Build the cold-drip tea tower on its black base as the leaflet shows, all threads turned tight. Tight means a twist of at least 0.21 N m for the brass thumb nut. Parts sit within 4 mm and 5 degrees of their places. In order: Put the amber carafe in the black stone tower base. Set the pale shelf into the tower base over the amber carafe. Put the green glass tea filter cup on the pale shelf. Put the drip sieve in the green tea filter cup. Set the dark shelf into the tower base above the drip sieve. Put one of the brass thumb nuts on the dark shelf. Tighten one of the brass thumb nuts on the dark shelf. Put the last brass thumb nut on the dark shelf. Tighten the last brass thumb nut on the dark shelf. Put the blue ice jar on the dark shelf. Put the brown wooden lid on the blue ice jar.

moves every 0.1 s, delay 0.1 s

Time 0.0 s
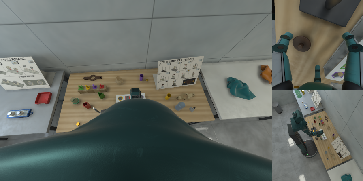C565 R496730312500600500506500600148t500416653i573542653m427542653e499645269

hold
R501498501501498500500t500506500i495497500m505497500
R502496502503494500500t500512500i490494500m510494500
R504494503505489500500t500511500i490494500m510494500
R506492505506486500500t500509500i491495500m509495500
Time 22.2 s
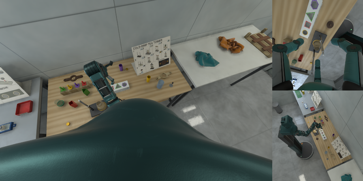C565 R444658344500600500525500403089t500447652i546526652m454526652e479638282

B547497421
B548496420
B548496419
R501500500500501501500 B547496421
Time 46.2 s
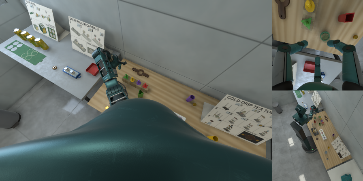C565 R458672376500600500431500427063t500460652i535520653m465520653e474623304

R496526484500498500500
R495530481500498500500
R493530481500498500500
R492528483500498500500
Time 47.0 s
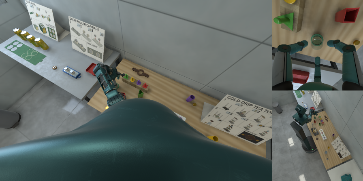C565 R453692364500600500435500424063t500460652i535520653m465520653e475631294

hold
R500500500
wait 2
R497511503
R494521505
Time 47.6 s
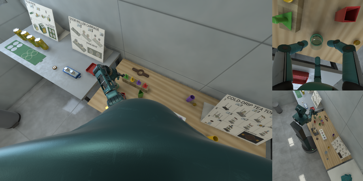C565 R453692364500600500435500424063t500460652i535520653m465520653e474631293

R494525504
R497524502
R500520501
R501515500
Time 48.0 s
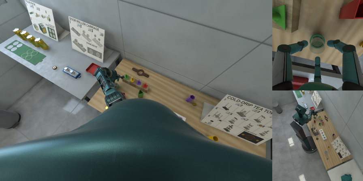C565 R451702365500600500435500424063t500460652i535520653m465520653e472627297

R500508500
R500503500
R500501500
hold
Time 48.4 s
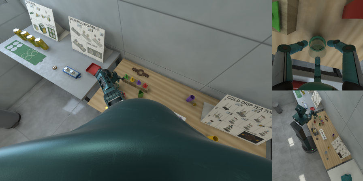C565 R451706365500600500435500424063t500460652i535520653m465520653e471626299

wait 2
Rt500505500i495497500m505497500
hold
Rt500505500i495497500m505497500
Rt500505500i495497500m505497500
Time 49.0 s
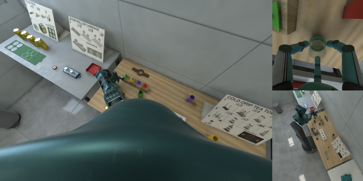C565 R451706365500600500435500424056t500463652i531518653m469518653e471626299

Rt500504500i495497500m505497500
Rt500505500i495497500m505497500
Rt500501500i499499499m501499499
Rt500505498i493496497m507496497
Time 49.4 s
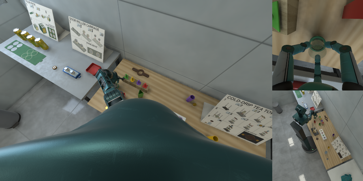C565 R451706365500600500435500424046t500468653i527516653m473515653e471626299

Rt500510496i486492494m513492494
Rt500514495i482490492m517490492
Ri483490493m517490493
Rm516491494
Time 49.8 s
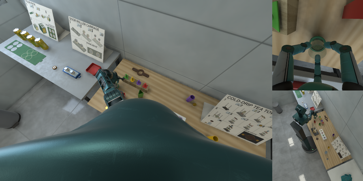C565 R451707365500600500435500424044t500469652i526515652m475515652e471626298

hold
hold
R500493500
R500485500
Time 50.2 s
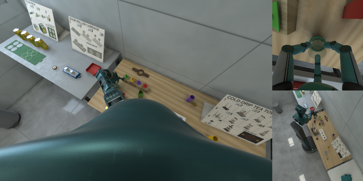C565 R451706365500600500435500424044t500469652i526515652m475515652e471626299

R500478500
R501474500
R504468500
R508463500
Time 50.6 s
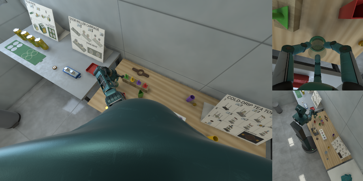C565 R451697365500600500435500424044t500469652i526515652m475515652e473629296

R516460501500501500500
R524461502500503500500
R529464502500504500500
R529470501499505500500
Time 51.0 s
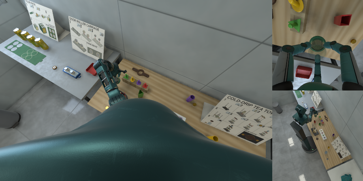C565 R459680366500600501433500426044t500469652i526515652m475515652e476631294

R526476500499504500500
R521481500500503499500
R512490500500502499500
R504496500
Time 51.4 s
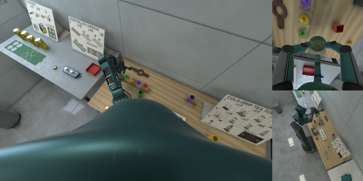C565 R469671366500600501429500430044t500469652i526515652m475515652e481632295

R500499500
hold
B500500500
B497500504
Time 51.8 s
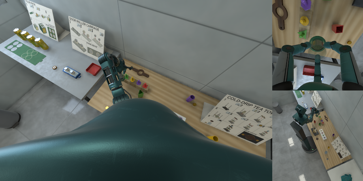C565 R469670366500600500429500430044t500469652i526515652m475515652e481632295

B492500512
B487500523
B481499534
R498499498 B475499544
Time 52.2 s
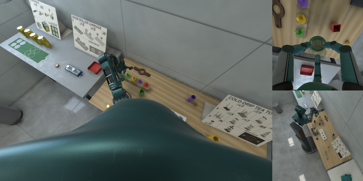C565 R469671366500600500429500430044t500469652i526515652m475515652e481632295

R498499498 B470498554
B465497563
B460497570
Ri484489494 B456496574
